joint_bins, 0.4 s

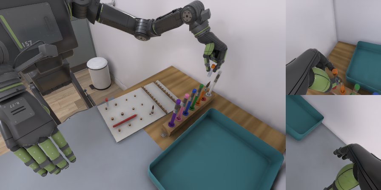R joints 73 34 -57 109 -132 99 -122, 524 -130 245, 0 0 -100, 100 0 0, 96, tips 15 -12 123, 21 106 124, 4 106 125, -13 107 122, -28 104 102. L joints 52 46 -17 79 42 -77 53, 634 428 238, 31 -37 -88, -76 -65 1, 1, tips 15 -37 124, 17 -59 125, 7 -45 63, -10 -43 56, -22 -42 51. Torso joints 426. Base. Camera 769 -98 570, -48 49 -73, 70 71 2

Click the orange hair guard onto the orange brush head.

128 128 128 128 128 128 128 255 128 128 128 128 128 128 128 128 128 128 128 128 128 128 128 126 128 128 127 128 131 127 1 129 128 128 128 128 128 128 128 128 128 128 128 128 128 128 128 128 128 128
